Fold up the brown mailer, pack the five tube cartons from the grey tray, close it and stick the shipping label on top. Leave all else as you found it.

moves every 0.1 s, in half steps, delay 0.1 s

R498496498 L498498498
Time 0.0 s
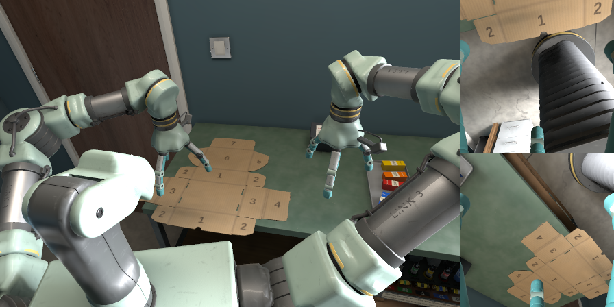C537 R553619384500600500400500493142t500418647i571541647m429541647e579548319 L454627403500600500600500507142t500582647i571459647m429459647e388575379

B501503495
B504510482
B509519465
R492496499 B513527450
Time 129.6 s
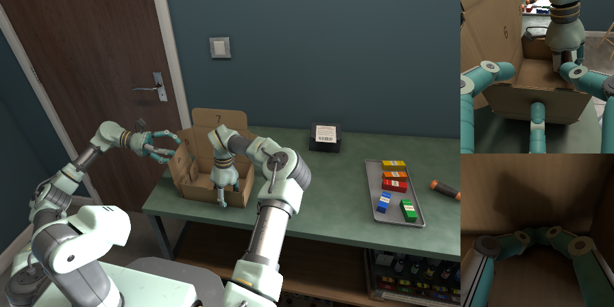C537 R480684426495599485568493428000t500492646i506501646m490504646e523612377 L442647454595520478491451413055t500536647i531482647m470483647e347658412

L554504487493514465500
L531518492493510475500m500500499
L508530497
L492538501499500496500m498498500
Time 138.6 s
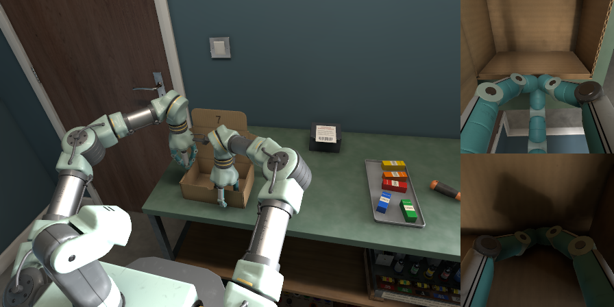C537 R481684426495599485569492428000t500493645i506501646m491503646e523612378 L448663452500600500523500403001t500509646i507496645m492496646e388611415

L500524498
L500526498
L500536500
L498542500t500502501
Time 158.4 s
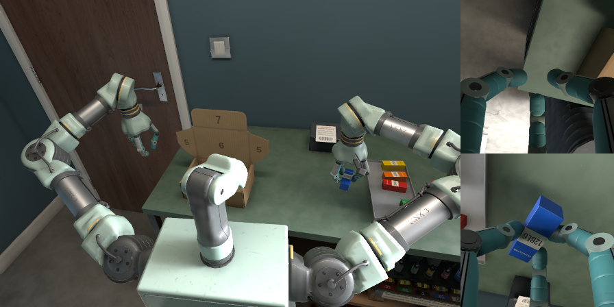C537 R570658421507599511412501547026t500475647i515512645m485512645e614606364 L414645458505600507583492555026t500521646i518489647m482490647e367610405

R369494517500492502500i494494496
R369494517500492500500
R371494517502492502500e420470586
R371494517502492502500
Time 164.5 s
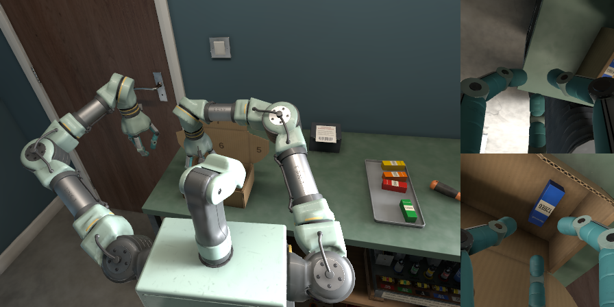C537 R467659446505599512406500535051t500466646i529517647m471517647e533598411 L414645458506600507583492555026t500521646i518489647m482490647e367610405

R622490460500538500500
R625496458498536500500
R623498458498536500500
R621498458498534500500e616530489
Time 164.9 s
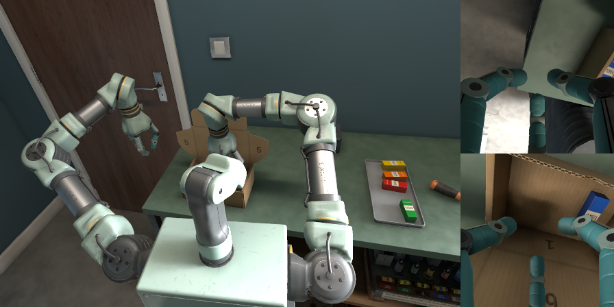C537 R487657440506599511416500554051t500466646i529517647m471517647e549596409 L415645458505600507583492555026t500521646i518489647m482490647e367610405

R620498460500534500500e616578508
R622500462500536500500e614604511
R624500464500536500500e605594496
R625500470498538500500e600568475
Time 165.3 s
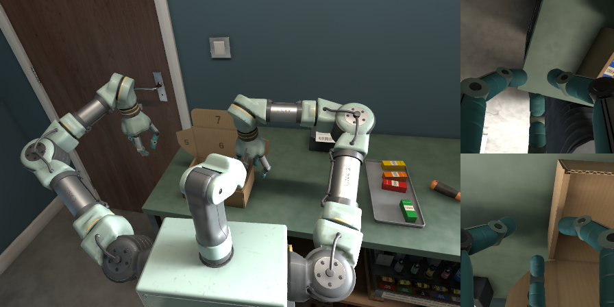C537 R512657432508599509432499573051t500466646i529517647m471517647e577610407 L415645458505600507583492555026t500521646i518489647m482490647e367610405

R626500477498538498500e596548460
R627500489498540498500e592534450
R628502497500538498500
R629504503500540500500
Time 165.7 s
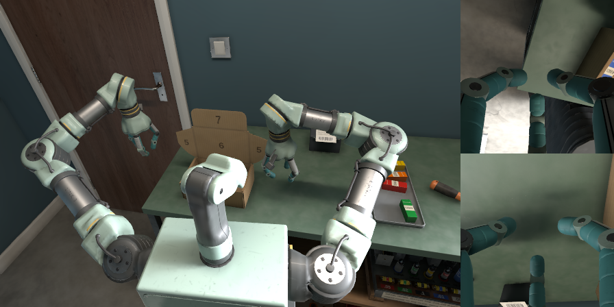C537 R535658428510599506452500588051t500466646i529517647m471517647e594618398 L415645458505600507583492555026t500521646i518489647m482490647e367610405

R630504505500540500500
R630504507500540500500
R628502507500538498500
R628502507500540498500
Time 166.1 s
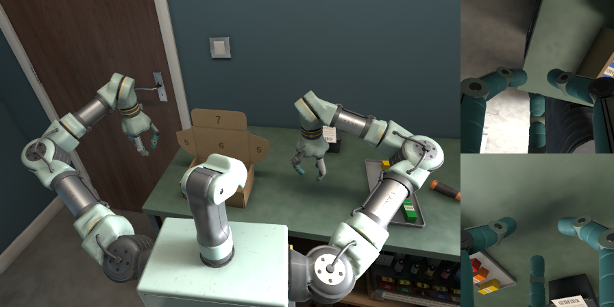C537 R557659429511599503472500596051t500466646i529517647m471517647e605619388 L415645458505600507583492555026t500521646i518489647m482490647e367610405

R628502507500540498500
R628504507500540500500
R628504507500540500500
R628506507500540498500
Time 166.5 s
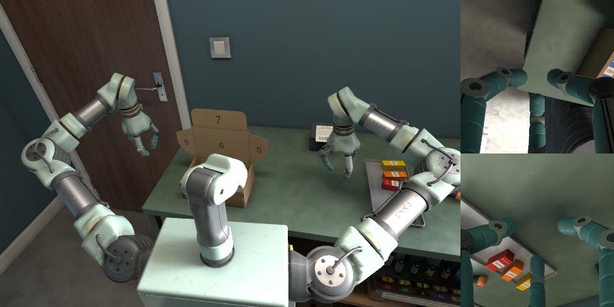C537 R583660431511599500501500600051t500466646i529517647m471517647e615621374 L415645458505600507583492555026t500521646i518489647m482490647e367610405

R628506507500538498500
R626514507500534498500
R626520507500530498500
R622530506500526498500
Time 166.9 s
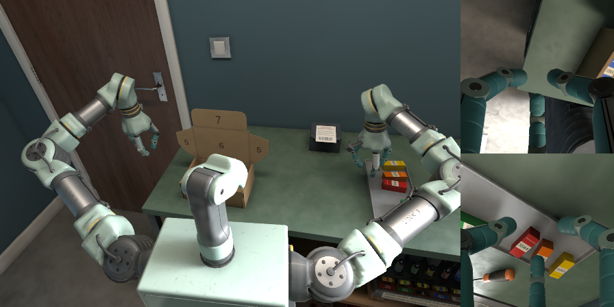C537 R607662433511599497524501597051t500466646i529517647m471517647e618623368 L415645458505600507583492555026t500521646i518489647m482490647e367610405

R616534506500522498500
R580524503500514498500
R540510499
hold
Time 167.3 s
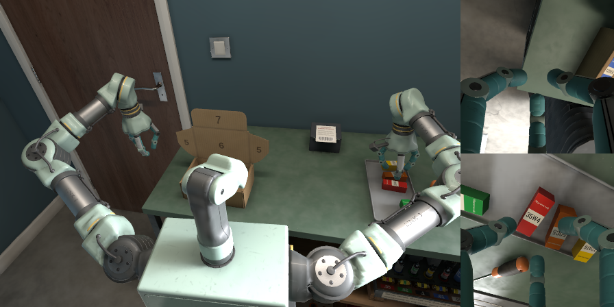C537 R626668434511599495536501593051t500466646i529517647m471517647e619625368 L415645458505600507583492555026t500521646i518489647m482490647e367610405

hold
hold
hold
hold
